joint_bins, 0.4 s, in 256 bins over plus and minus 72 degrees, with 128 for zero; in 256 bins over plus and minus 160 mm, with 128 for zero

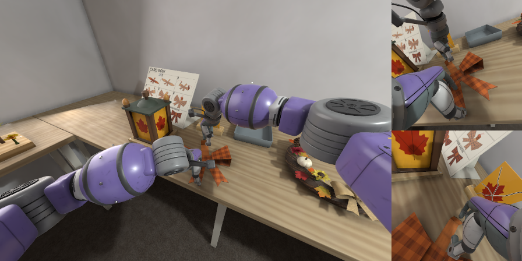R joints 126 16 -100 62 82 -67 43, 659 -46 27, -28 -3 -96, 96 10 -28, 29, tips 16 17 107, 16 78 107, 6 44 75, -10 40 66. L joints 93 30 -68 119 36 -85 75, 504 -13 16, -2 -21 -98, -99 11 0, 32, tips 15 -14 124, 15 -79 125, 6 -44 74, -10 -40 66. Torso joints 305. Base. Camera 206 0 404, 83 0 -56, 0 -100 0

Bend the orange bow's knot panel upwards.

126 126 129 124 128 128 126 77 128 128 128 128 128 128 128 128 128 128 128 128 128 128 128 128 128 128 128 82 128 128 128 128 128 128 128 128 128 128 128 128 128 128 128 128
